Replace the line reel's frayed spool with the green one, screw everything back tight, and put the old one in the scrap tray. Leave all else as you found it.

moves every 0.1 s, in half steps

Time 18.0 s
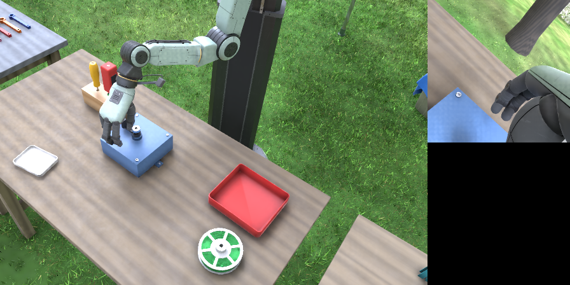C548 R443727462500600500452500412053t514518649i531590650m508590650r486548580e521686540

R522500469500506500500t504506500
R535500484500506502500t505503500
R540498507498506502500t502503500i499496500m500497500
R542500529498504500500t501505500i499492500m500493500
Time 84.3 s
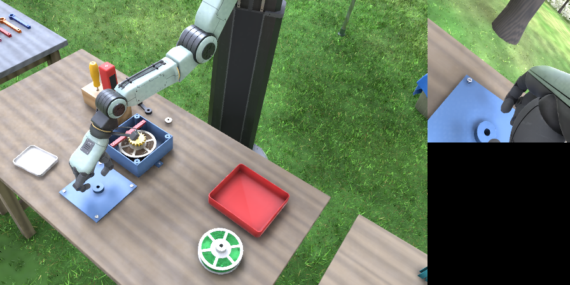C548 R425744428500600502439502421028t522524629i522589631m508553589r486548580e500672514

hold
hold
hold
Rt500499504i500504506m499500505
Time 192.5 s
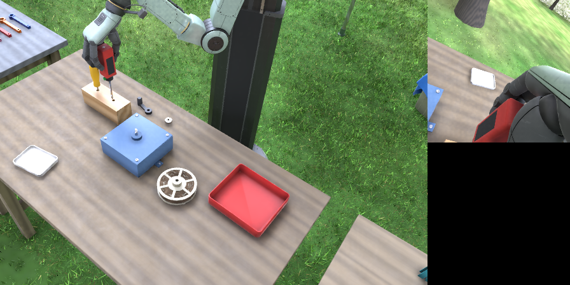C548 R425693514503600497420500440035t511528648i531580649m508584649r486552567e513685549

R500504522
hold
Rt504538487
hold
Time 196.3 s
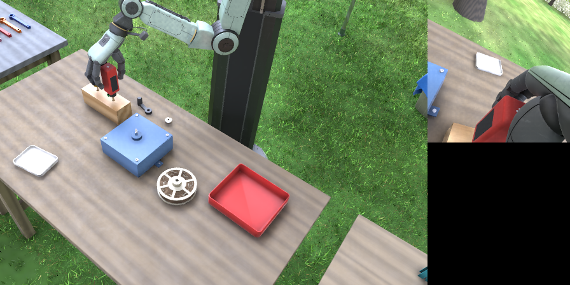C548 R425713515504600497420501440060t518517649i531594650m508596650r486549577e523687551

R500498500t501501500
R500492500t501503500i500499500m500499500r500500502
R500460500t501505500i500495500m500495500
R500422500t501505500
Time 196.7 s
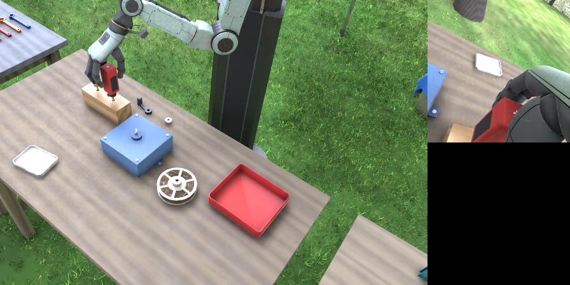C548 R425710515504600497420501440056t519519649i531593650m508594650r486549580e521687551

R500402500t500505500i500495500m500495500
R502402500t500504500i500496500m500495500
R518410503500498498500t500504500i500496500m500495500
R538426507500494500500i500499500m500498500
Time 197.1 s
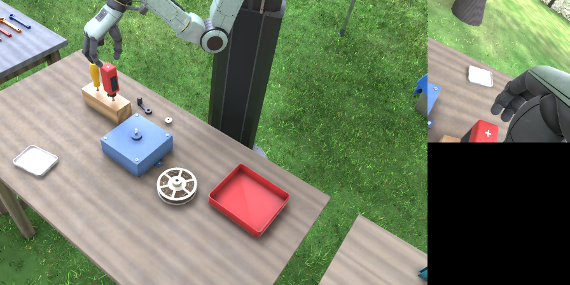C548 R426689515503600497420501440044t519524649i531587650m508587650r486549580e512685550

R561466510502484502500t501515497i499493499m500493498r500500497
R581510514502476502500t500501500i500499500m500499500r501500500
R587540516502474502500t501507499i500496500m500496499r500500499
R583554516500476502500t500494501i501503501m500503501r500500501
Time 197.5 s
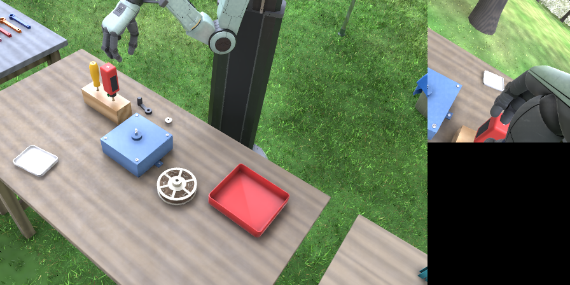C548 R442688519501600498430499429034t520531648i530583650m508584649r487549579e523687552

R571568511500478502500t500496501
R558580508502482502500r500500501
R538588507i500501500
R522594504500498500500
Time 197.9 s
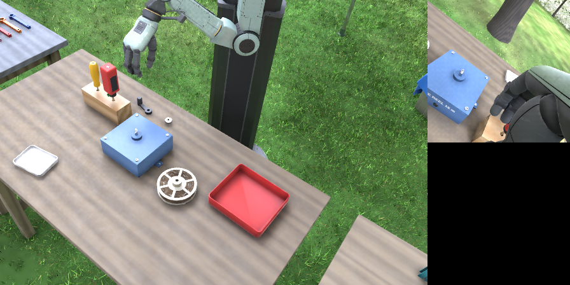C548 R454705521499600499439499421040t520527649i531585650m508586650r486549580e544689554

R510598503
R502600500
R500600500500500500500
R500598500
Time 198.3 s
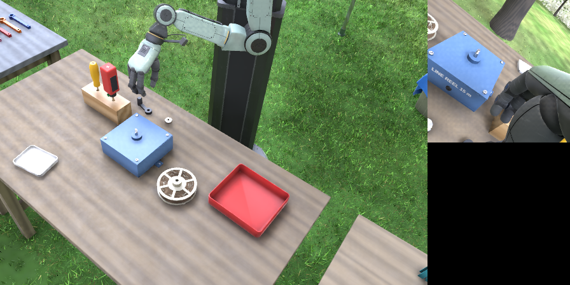C548 R455727521500600499440499420040t520527649i531586650m508586650r486549580e554688555

R500594500
R500586500
R500554500
hold
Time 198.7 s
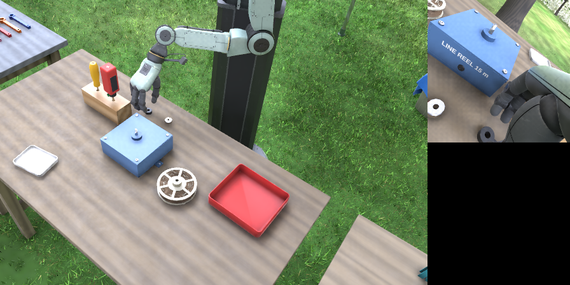C548 R456745521500600499440499420040t520527649i531586650m508586650r486549580e555687555

hold
hold
R500516500
R498530500
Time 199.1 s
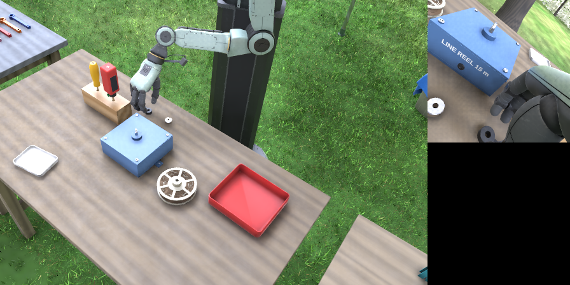C548 R455746521499600499439499420040t520527649i531586650m508586650r486549580e556687555

R498528500
R498518502t500503500i500498500m500498500
R500512502t500507500i500494500m500495500
R500508500t500510500i500491500m500492500
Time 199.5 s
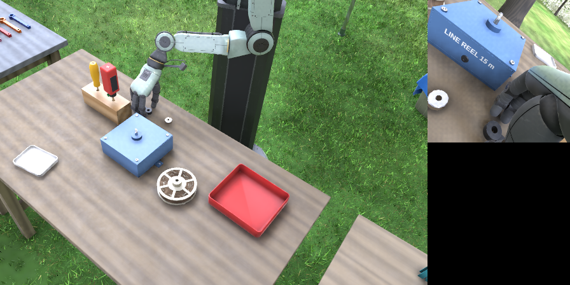C548 R455751521499600499439499420036t520529649i531584650m508584650r486549580e555688555

Rt500511500i500489500m500490500
Rt500506500i500494500m500495500
Rt500506500i500495500m500495500
Rt500504498i499498499m500499499
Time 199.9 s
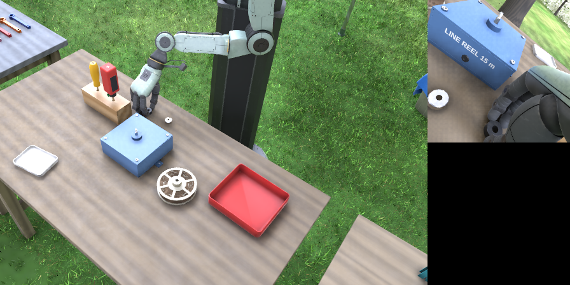C548 R455751521499600499439499420021t519535650i531575651m508576650r486549580e555688555

Rt500508498i499496499m500498499r500500498
R500498500t501512496i499495498m500497498r500500496
R500492500m500496499
R500490500i499494498r500500496
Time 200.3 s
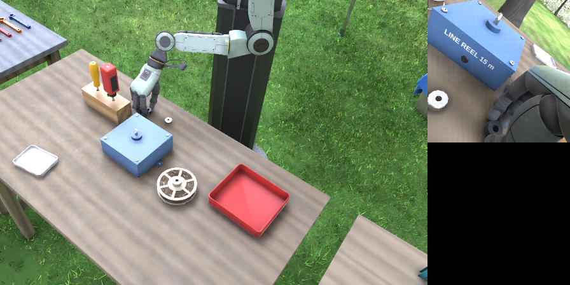C548 R455750521499600499439499420020t519537649i531575650m508576650r486549576e555688555

R500486498i499493498m499495498r500500497
R501452492r500500497
R499416482500498500500r500501497
R497412460500490500500
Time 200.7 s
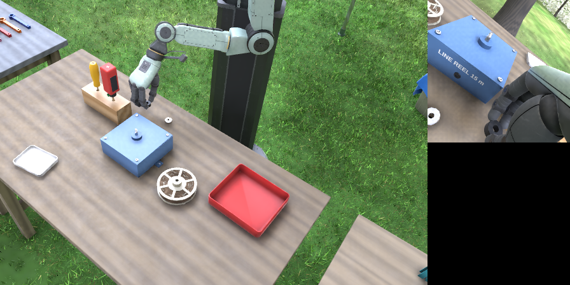C548 R455737518499600499441498420019t519537649i531575650m508575649r486549572e555688555

R494428439500484500500r500501497
R492444419500476500500
R490456405500472498500r500501497
R491462399500470498500
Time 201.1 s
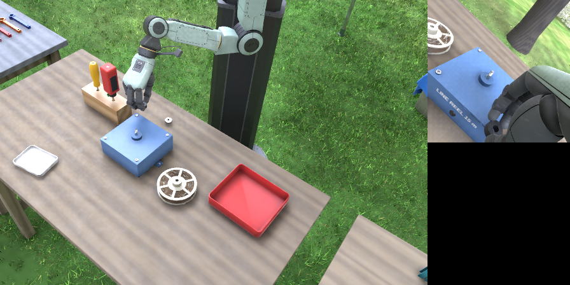C548 R454726500499600500456500410019t519537649i531575650m508575649r486550569e544689555

R491464397500470498500
R491466399500470498500r500501498
R491470403498470500500
R492492417498478500500
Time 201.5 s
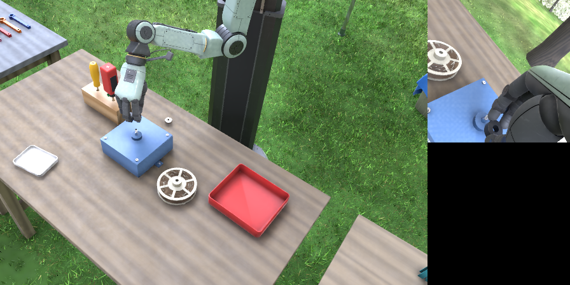C548 R452719478499600501477500403019t519537649i531575650m508575649r486551567e528688548

R494514435498486500500
R498514464
R501504488498498500500
hold
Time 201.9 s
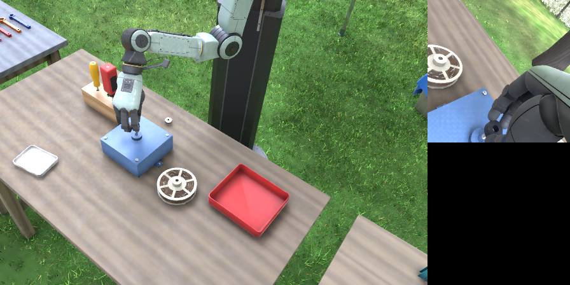C548 R452721472500600500482500402019t519537649i531575650m508575649r486551567e523687544

hold
R500510504494500506500
R502520506489500509500
R504526504491500507500
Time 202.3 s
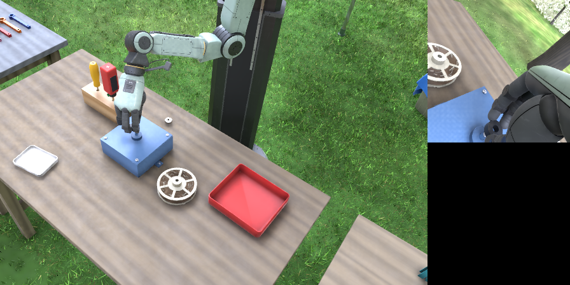C548 R452724472496600495482495402019t519537649i531575650m508575649r486551567e527688546

R502528502
R500524500
R498518500
R500516500
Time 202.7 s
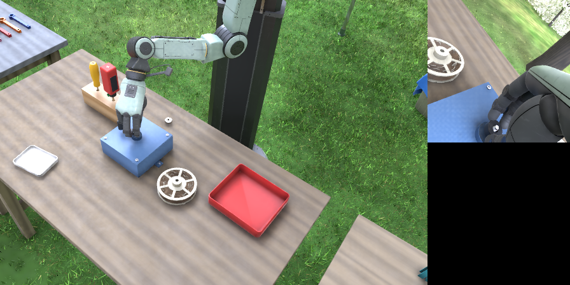C548 R452729472495600495482494402019t519537648i531575650m508575649r486551567e529688548

R502514500
R502508500
R500506500
Ri498492498m501498500
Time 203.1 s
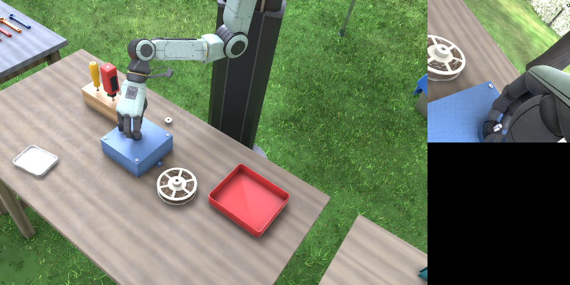C548 R452731472495600494482494402018t519537648i531575650m507574648r486551567e529688548

hold
hold
Rt501508498i499494498m500499500
R500502502t500503500i500498500
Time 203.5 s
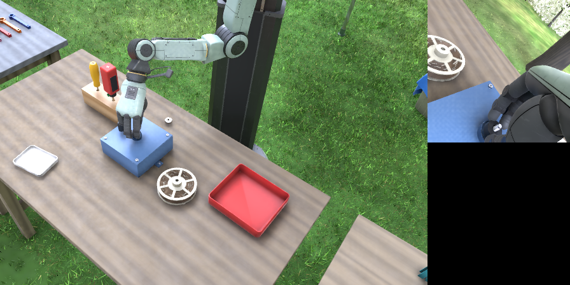C548 R452730472495600494482493402019t519537648i531575650m508574649r486551567e529688548

R500500502t500499500i500501500m499500500
R500500500m500501500
R500500500t500499500i500501500
R500498500i500501500m500502500
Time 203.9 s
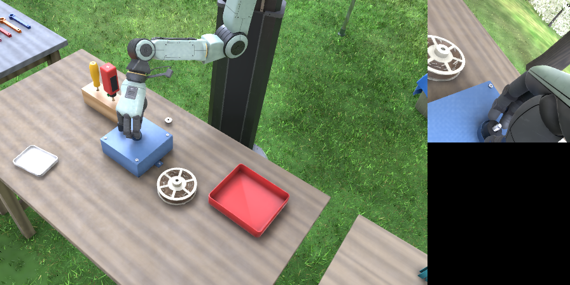C548 R452730472495600495482494402022t519535649i531577651m508575649r486551567e529688548

Rt500497500i500503500m500504500
R500490500t500494499i500508499m500509500r500499504
R500458500t500494500m500508501r500498506
R502426504i499504500m500505501r500499506
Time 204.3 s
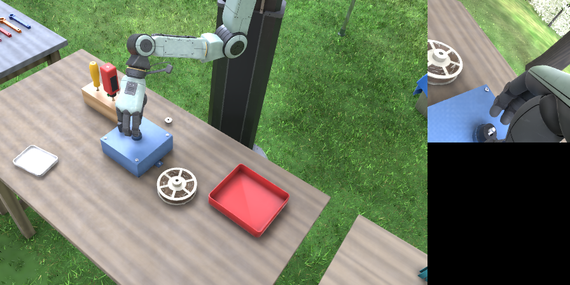C548 R452724472495600494482494402035t519529648i531584650m508583649r486550571e528688547

R514428523500502498500r500499507
R529454542502504498500r500499506
R540494559502506498500r500499506
R545526567502506496500
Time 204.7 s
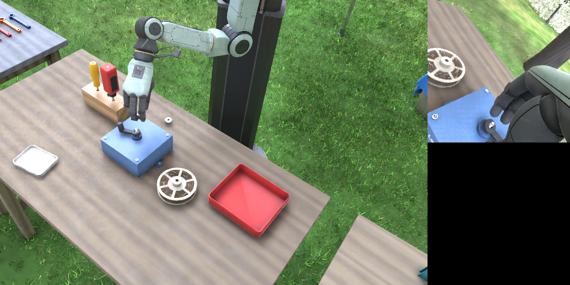C548 R458717483496600495478495403037t519528649i530584650m508584650r486549579e534689551

R547542569502506496500
R545546569502506496500
R545546567502506496500
R545546567502508496500
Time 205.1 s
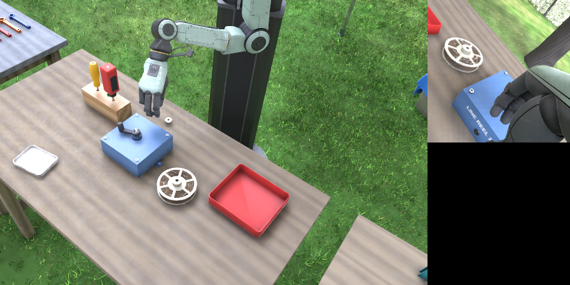C548 R468727498498600496473496404037t519528649i530584650m508584650r486549580e550688558

R544552565502506496500
R538560557502506498500
R526570536502504498500
R513574517
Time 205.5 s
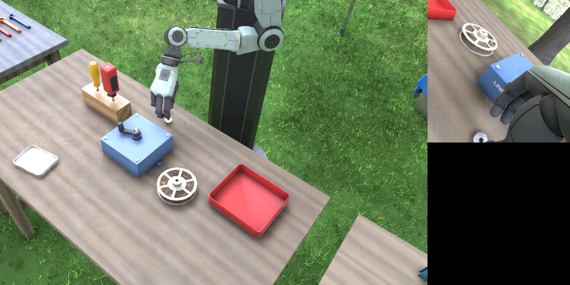C548 R476741508500600497470497405037t519528649i530584650m508584650r486549580e563686559

R502546506
R500514500
hold
hold
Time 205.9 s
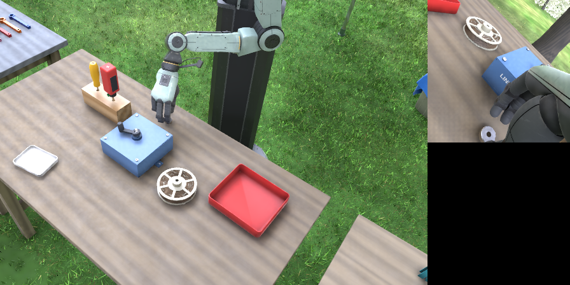C548 R476745509500600497470498405037t519528649i530584650m508584650r486549580e564686559

R500514500502500500500
R498528500
R498526500
R498518500500500502500t501503500i500497500m500499500
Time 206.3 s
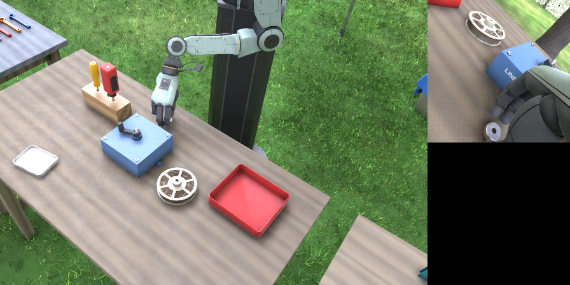C548 R475750509500600498470498405037t519528649i530583650m508584650r486549580e563686559

R500512500t501506500i500493500m500495500
R502508500t500509500m500492500
Rt500505500i500493500m500490500
Rt500505499i500494499m500495500
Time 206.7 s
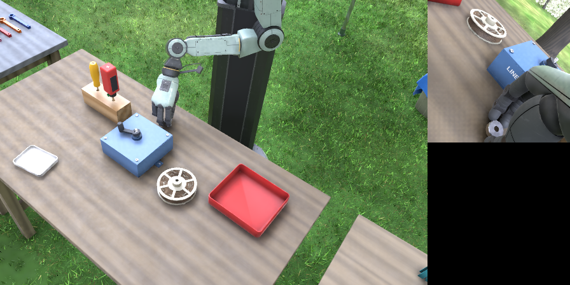C548 R476751509499600498470498405022t519535649i530576651m508576650r486549580e563686559

Rt500501499i500498499m501500500
Rt500506498i500498499m500500499r500500499
R500500500t501511497i500497499m500497498r500500496
R500496500t501514497i499494499m499495498
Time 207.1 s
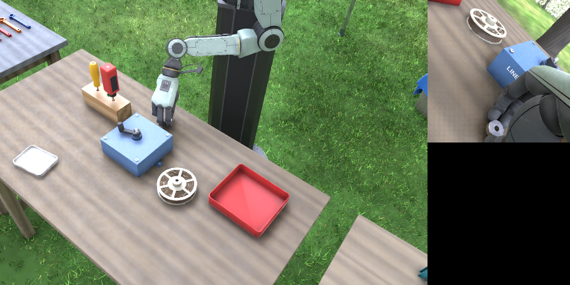C548 R476751509499600498470498405020t520537648i531575650m508576649r486549577e563686559

R500490500i499494498m500494498r500500496
R500488500t501511497i499493498r500500497
R500488500r500500497
R500486500t501511497r500501497
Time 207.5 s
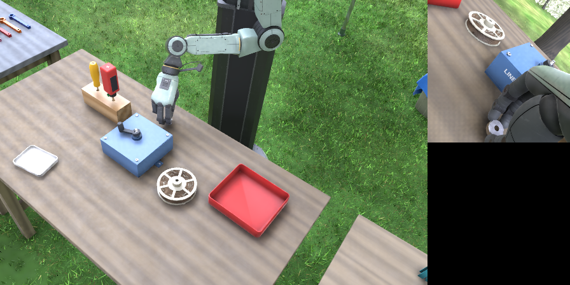C548 R475748509499600498470498405019t520537648i531575650m508576649r486549573e564686559

R500476500r500501497
R494444494
R491416485500498498500r500501497
R482418473502492498500
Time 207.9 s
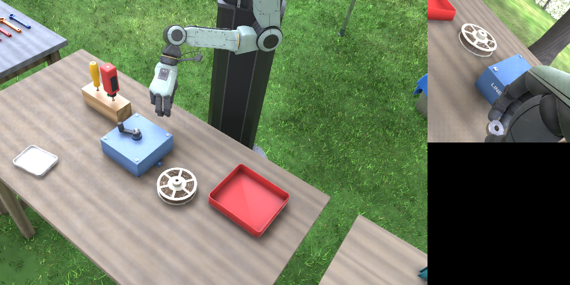C548 R474735506499600498471498404019t520537648i531575650m508576649r486550570e562686559

R475436462502484500500
R471454456500474500500r500501498
R467466452500468498500
R462472443500466498500
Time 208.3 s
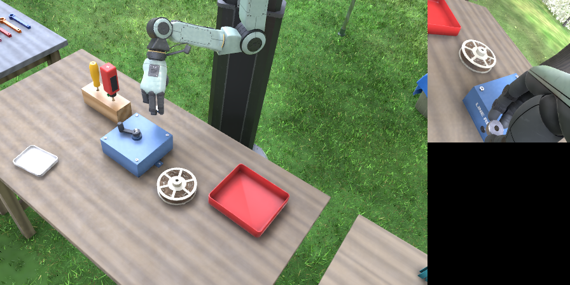C548 R468726496500600500491500400019t520537648i531575650m508576649r486551568e546688556

R456474435500464500500
R455474431500464500500
R455474433500464498500
R460478441500464498500
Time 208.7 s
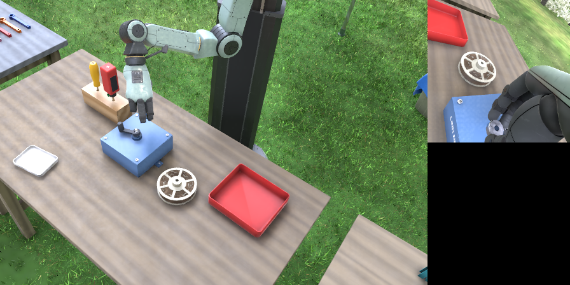C548 R458720481500600501519501402019t520537648i531575650m508576649r486551567e524687547

R467484450500466500500
R471502454498476500500
R475518460498488500500
R486516477
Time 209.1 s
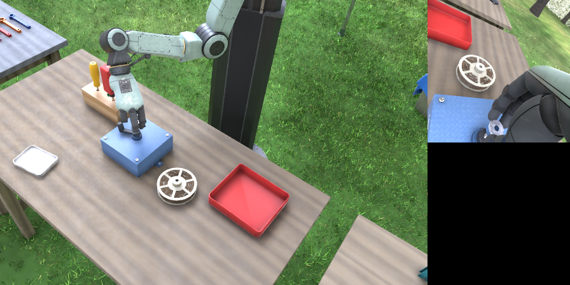C548 R452722472501600501534500406019t520537648i531575650m508576649r486551567e510683538

R496506494500498502500
hold
hold
R500506502494502498500
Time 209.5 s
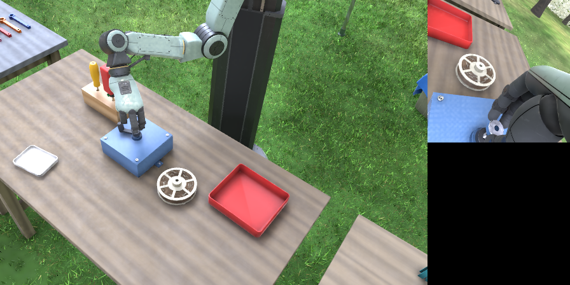C548 R452722472500600500535500406019t520537648i531575650m508576649r486551567e510683538

R498514504492502495500
R498516504494500498500
R498512502
R500510500
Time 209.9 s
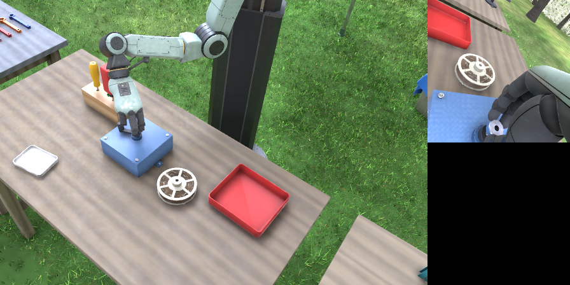C548 R451725472502600496535496406019t520537648i531575650m508576649r486551567e510683539

R502512500
R500510500
R500506500
hold
hold
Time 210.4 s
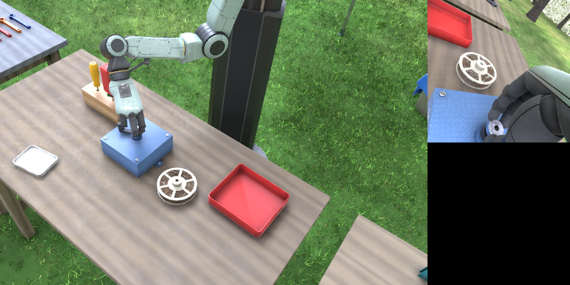C548 R452727472502600496535496406019t520537648i531575650m508575649r486551567e511684539

R500502496504500502500t501505499i499497499m500497499
R502502494506500502500t501500500i500500501m500499500
R502502494504500502500t500499500i500501500m500501500
R502502494502500500500m500502500
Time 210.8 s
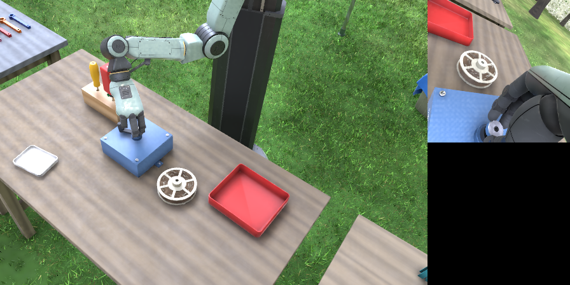C548 R452727472500600499535499406022t520534649i531575650m508575649r486551567e511683539

R503502492i500502499
R503502490t500501499m500502500
R505502488t500498499i500506500m500505500r500500501
R507502486t500495499i500509500m500509500r500498505
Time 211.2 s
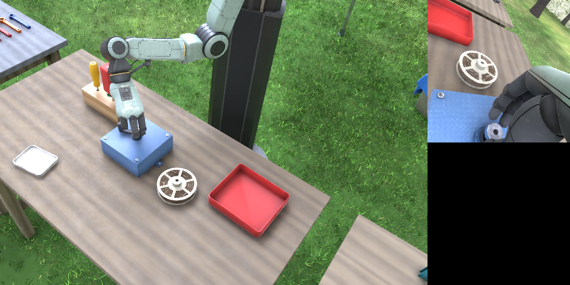C548 R452727470500600500535500406030t520529649i531578650m508578649r486551568e511683538

R523500480t500492499i500512500m500511500r500499506
R538500473t500493499i500510500m500509500r500499506
R537502464t501498499r500499507
R523502457t501504500
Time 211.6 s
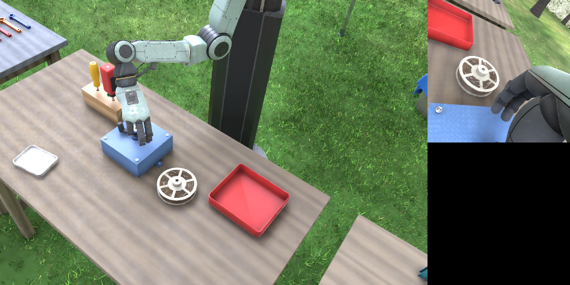C548 R458727466500600500535500406060t521511648i531590650m509590649r486550575e514684537

R501500454t499509500r500499504
R479498458t496511500r500499502
R461500479t492511500
R454500501t489507500r500500501
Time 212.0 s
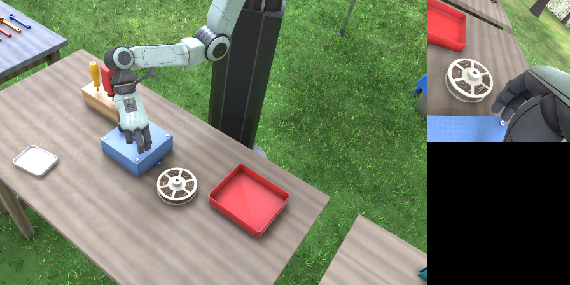C548 R456727458500600500534500406048t524524648i531591650m509590649r487548579e510682533

R464500526t492501500
R481500541t495498500
R503500542t499496500
R522500536t502494501
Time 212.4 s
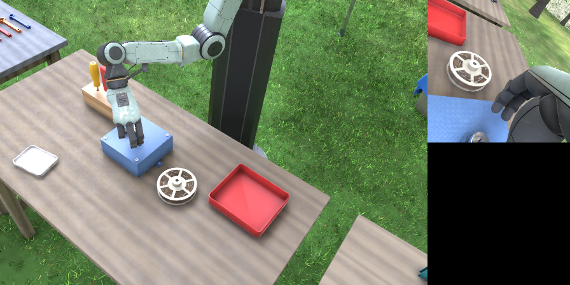C548 R451727465500600499535499406045t511527647i531591650m509590649r486548580e509682535

R535502518t506493501
R542502499t510497501
R538500475t512502501
R527502458t511509501m500501501
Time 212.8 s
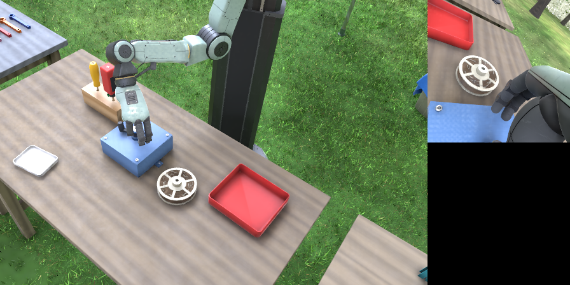C548 R458727466500600500535500406062t518510649i531591650m509590649r486548580e514684538

R503500452t506514500
R479500458t500514499
R463500479t496510499
R460498503t495505500
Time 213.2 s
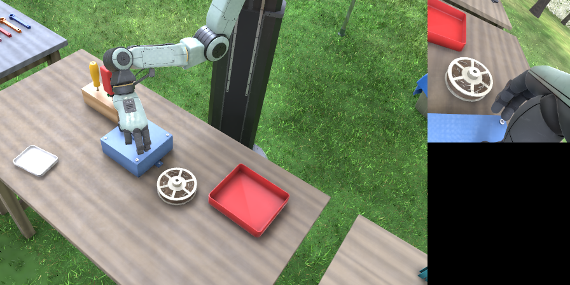C548 R456728458500600500535500406047t525526648i531591650m509591650r486548580e510682533

R468498526t495501500
R483500539t495495501
R503502542t497491501
R521504540t501487502
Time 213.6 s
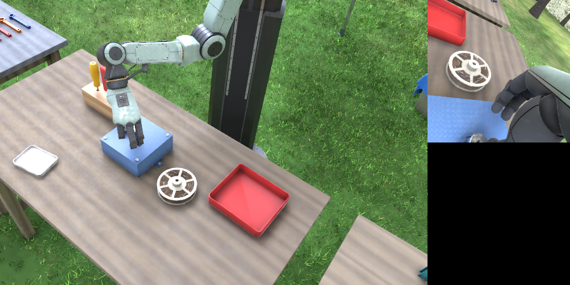C548 R451727464500600499535499406039t513533647i531591650m509591650r486548580e508682535

R537504523t506485502
R546502501t512490501
R542500477t514498501
R527502458t511506500
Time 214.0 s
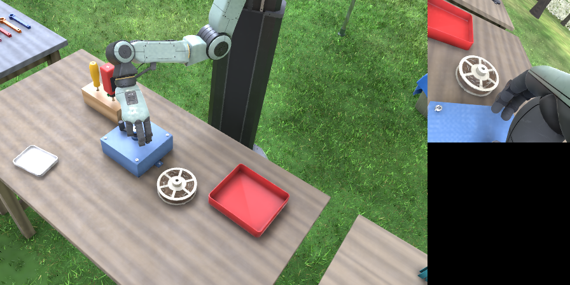C548 R458727466500600499535499406063t520510649i531591650m509591650r486548580e514684538

R501500452t505510500
R481500461t500512499
R465500482t495510499
R460500503t493506500
